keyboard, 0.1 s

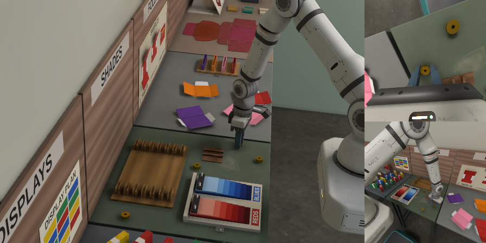R 259 1051 1645, 0 100 0, -36 0 -93, 24. Base. Camera 1067, 3 51 86, 100 -5 0

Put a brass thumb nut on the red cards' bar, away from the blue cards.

> r2 s1 x24
